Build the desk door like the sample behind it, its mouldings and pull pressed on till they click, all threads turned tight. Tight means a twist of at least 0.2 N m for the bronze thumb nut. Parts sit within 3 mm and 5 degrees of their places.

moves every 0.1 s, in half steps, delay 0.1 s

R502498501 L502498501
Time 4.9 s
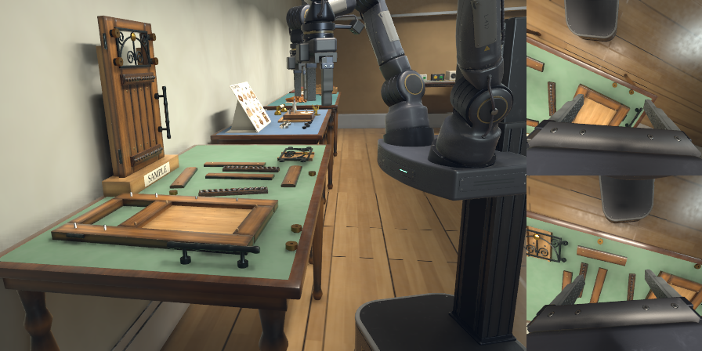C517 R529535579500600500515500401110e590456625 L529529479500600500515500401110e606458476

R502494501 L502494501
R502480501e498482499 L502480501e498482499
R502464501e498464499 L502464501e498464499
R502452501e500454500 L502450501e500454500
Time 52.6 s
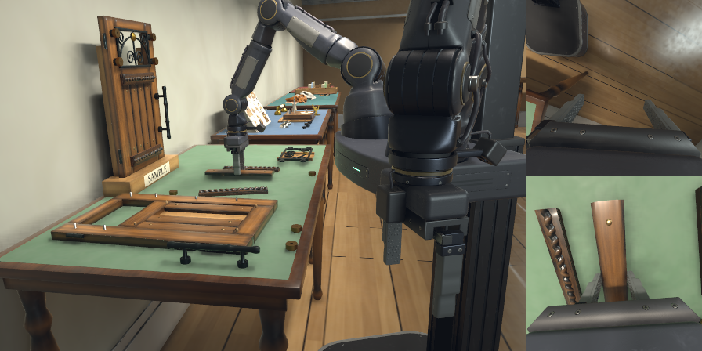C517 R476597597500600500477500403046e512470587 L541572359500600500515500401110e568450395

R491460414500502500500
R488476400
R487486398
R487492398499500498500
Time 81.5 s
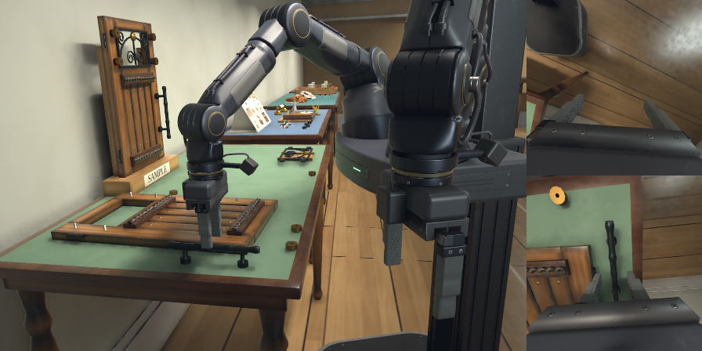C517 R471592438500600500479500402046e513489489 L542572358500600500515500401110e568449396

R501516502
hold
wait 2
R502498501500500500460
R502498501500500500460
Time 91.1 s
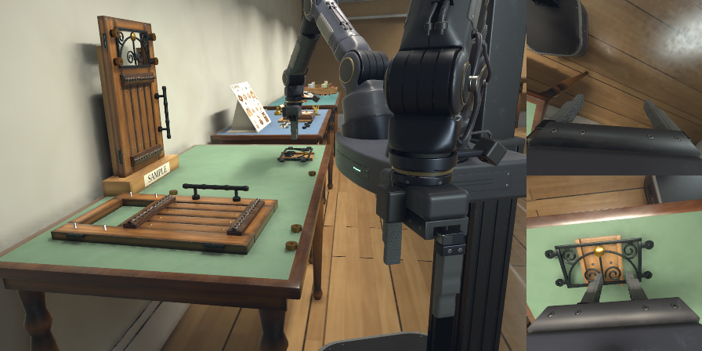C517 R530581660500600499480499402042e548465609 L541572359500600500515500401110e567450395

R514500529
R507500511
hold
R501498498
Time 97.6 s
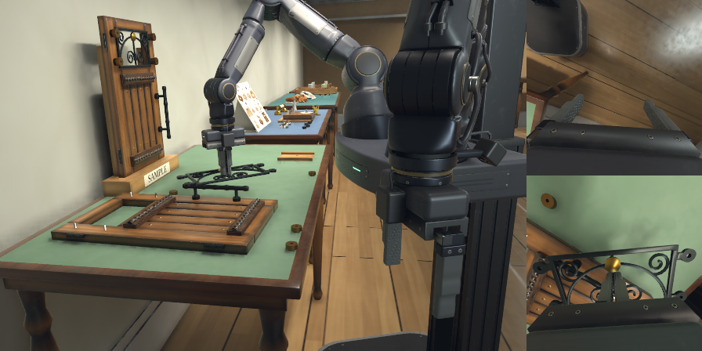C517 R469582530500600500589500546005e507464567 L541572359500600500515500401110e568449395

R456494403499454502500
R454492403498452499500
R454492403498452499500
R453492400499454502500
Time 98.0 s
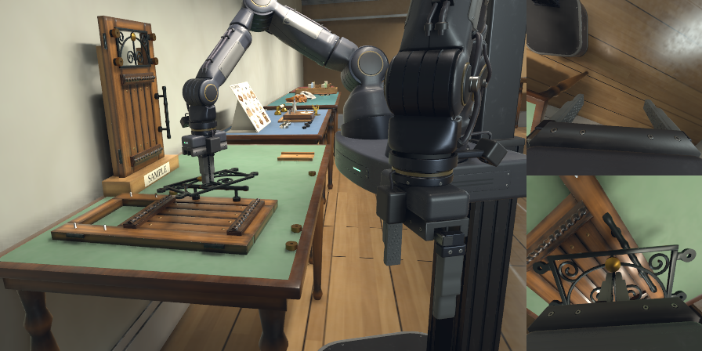C517 R459582509501600500567499574005e498472557 L541572359500600500515500401110e568449395

R455494401499454502500
R454492403499452502500
R459494414498458501500
R470494434498470501500
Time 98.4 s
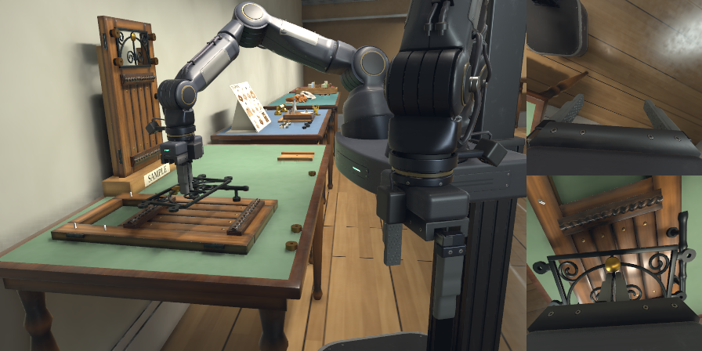C517 R449581487500600501537499593005e492482542 L541572358500600500515500401110e568449395

R483494459499482502500
R493494483500492500500
hold
hold
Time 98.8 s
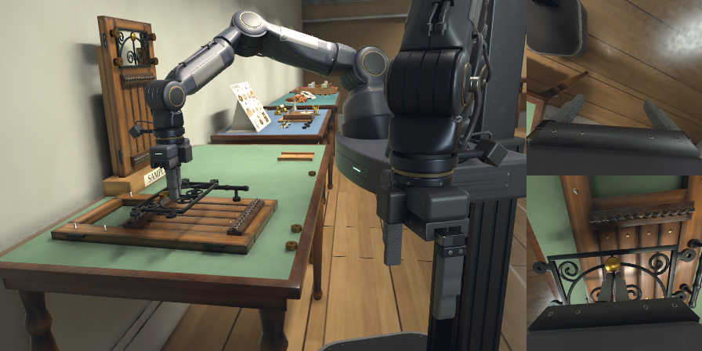C517 R446581479500600501526499597005e490488534 L542572358500600500515500401110e568449395

hold
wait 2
R501496504
hold
R501494504500498500500
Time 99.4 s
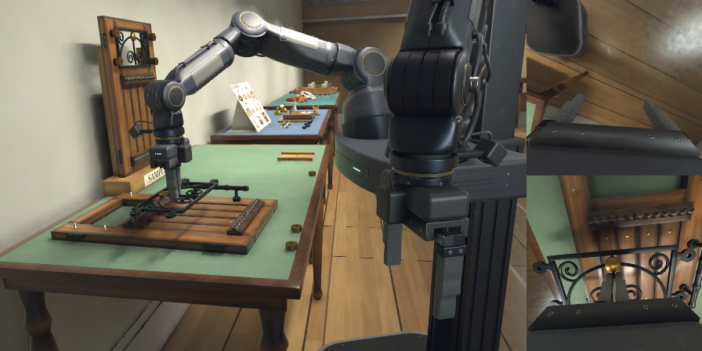C517 R445581480500600500526499597005e490488535 L541572358500600500515500401110e568449395

R501494502
hold
B501499500
B506495500
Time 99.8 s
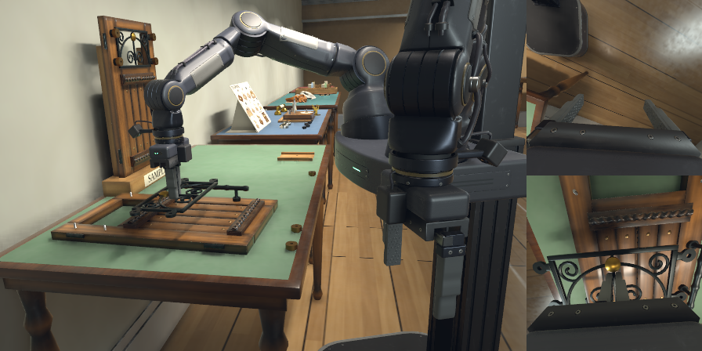C517 R445581480500600501525499597005e490488535 L541572358500600500515500401110e568449395

B515488500
B526479501
B536471501
B543466501
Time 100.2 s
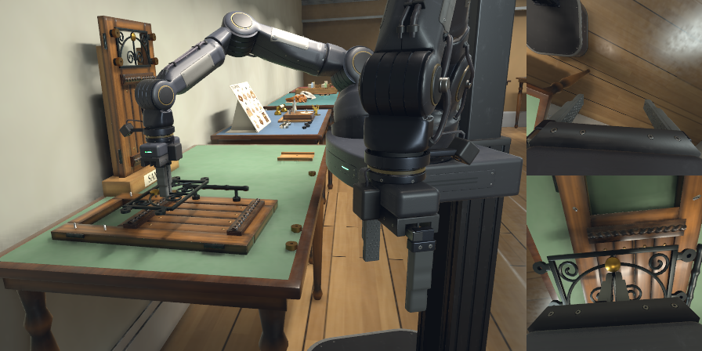C517 R437580484500600501525499597005e483489539 L533573363500600500515500401110e561449399

B547463501
B548461501
B546463501
B541467500
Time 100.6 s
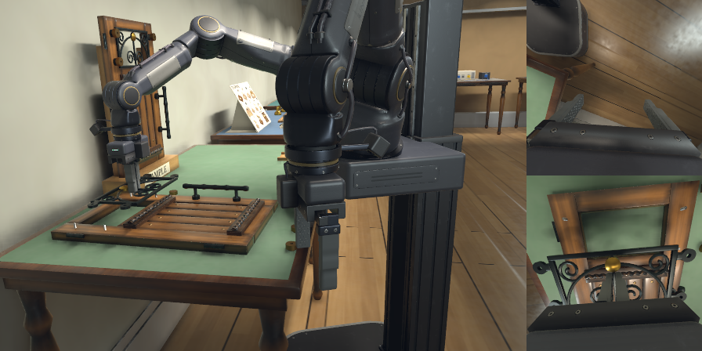C517 R414581497500600501525499597005e462489551 L511573376500600500515500401110e540449412

B533473500
B523481500
B513490500
hold
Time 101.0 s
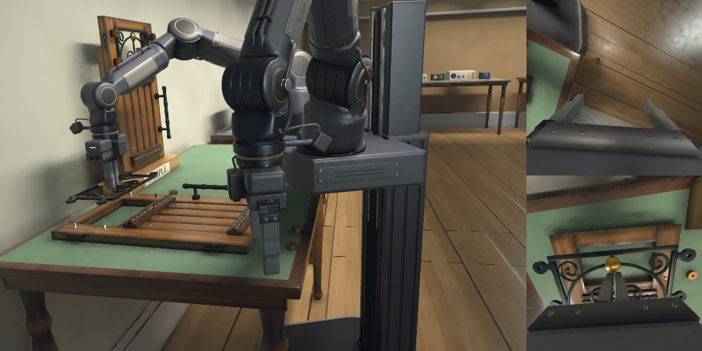C517 R400581506500600500525500597005e445488560 L496572385500600500515500401110e524449421

hold
hold
hold
hold
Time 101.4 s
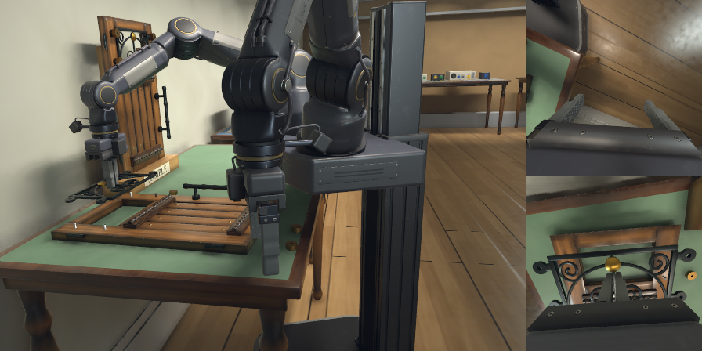C517 R400580505500600501525499597005e444488561 L497572385500600500515500401110e522449422

hold
hold
hold
R502526509
R502554513
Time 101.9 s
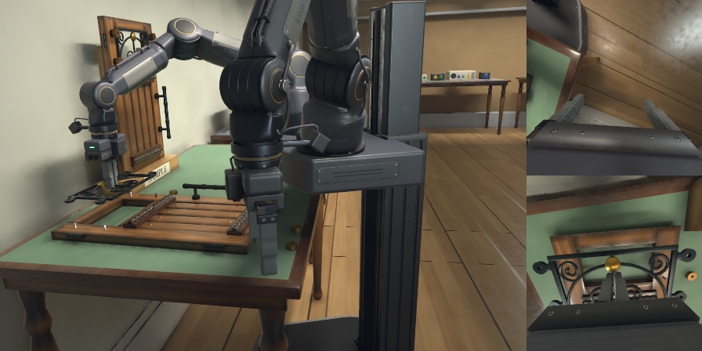C517 R400581505500600501525499597005e444488561 L496572385500600500515500401110e522449422

R502562513500502500500
R502550507
R503538505
R501522502
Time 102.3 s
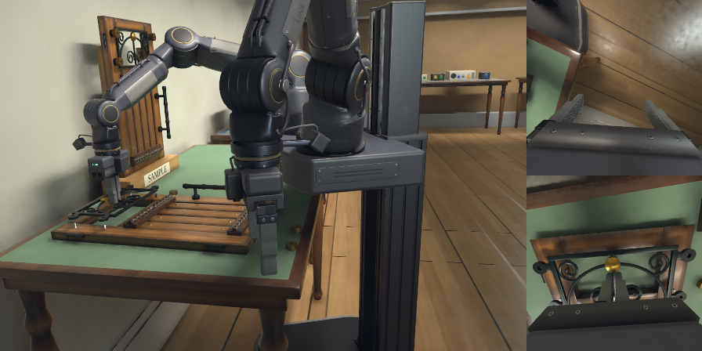C517 R400593507500600501525499597005e442495560 L496572385500600500515500401110e522449422

R500512500
R504510501
R503504503
R501498502
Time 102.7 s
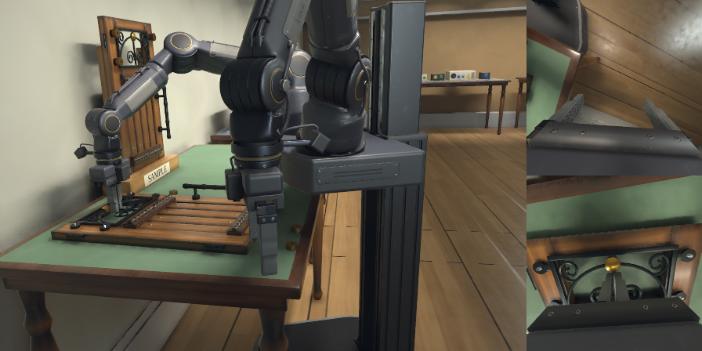C517 R400598507500600501525499597005e442498559 L496572385500600500515500401110e522449422

hold
hold
R502500501500500500537 L501498502500500500460
L501498502500500500460
L501498502500500500460
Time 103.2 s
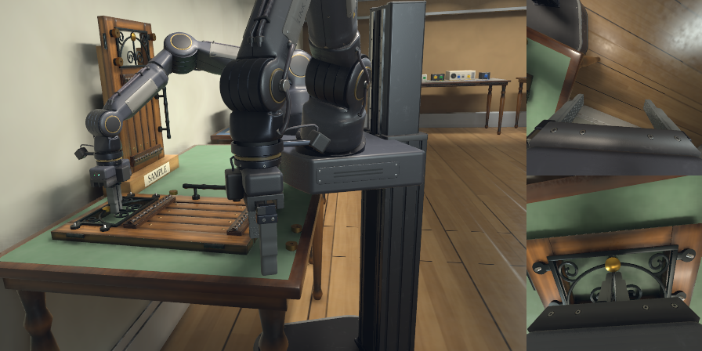C517 R400598507500600501525499597005e442498559 L496572385500600500515500401110e522449422

hold
hold
L502498501500500500460
L502498501500500500462
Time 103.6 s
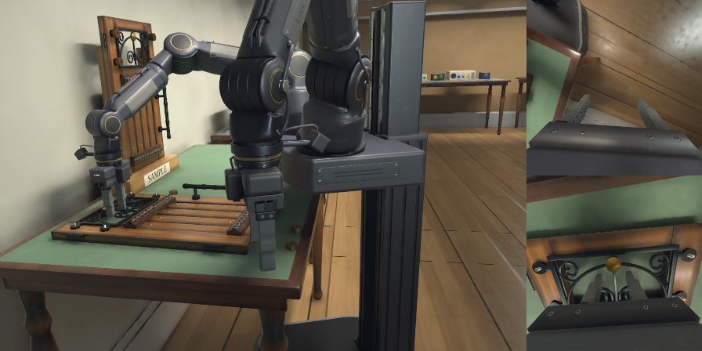C517 R400598507500600501525499597042e442498559 L496572385500600500515500401080e522449422

L501498502
hold
hold
R501494502 L500498506
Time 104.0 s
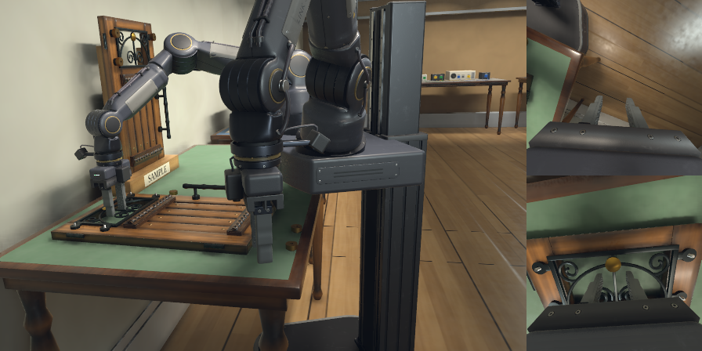C517 R400598507500600501525499597042e442498559 L496572385500600500515500401042e522450422

R501480502 L493500529500508500500
R503460505 L486502559499516502500
R508436515498506499500 L479502583498520501500
R512418529498512499500 L474504599500524500500
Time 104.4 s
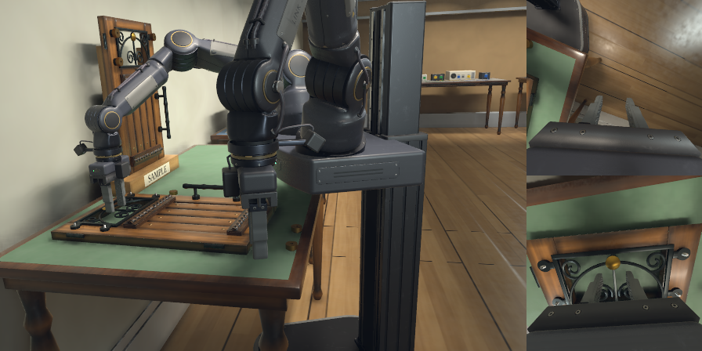C517 R400594507500600501525499597042e442495560 L494573391500600500510500400042e522448424

R523422555500516500500 L473504605500526500500
R535440577500518500500 L473506605500526500500
R541462592500520500500 L475506603500524500500
R543476599500520500500 L477506604500526500500
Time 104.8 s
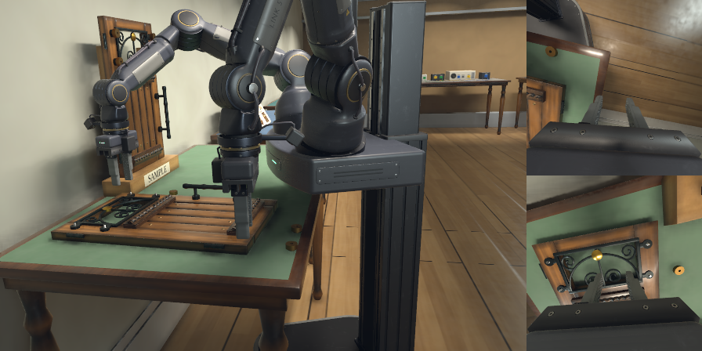C517 R404579518500600500536500593042e447480571 L488574412500600500491500400042e518445430

R545486601501520498500 L476506606500526500500
R543490599501520498500 L479504604500526500500
R543490599500520500500e540464568 L481506605502526501500
R545490601500520500500 L483506606502526501500
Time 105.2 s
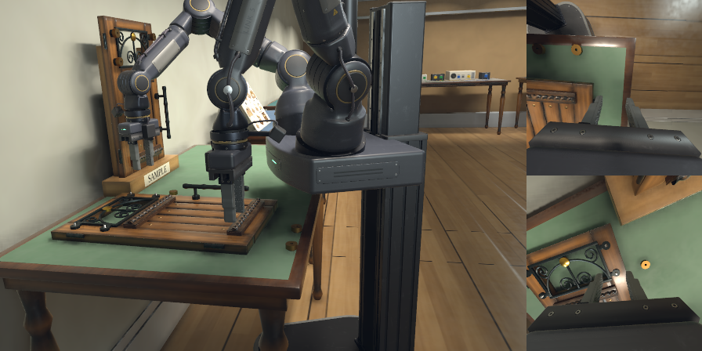C517 R413575539500600500550500587042e454469586 L483576434500600499472499404042e510444437

R545490601500520500500 L487506607500526500500
R545490599501520498500 L487506605500526500500
R545490601501520498500 L489506605502526501500
R545490599500518500500 L492506604502526501500
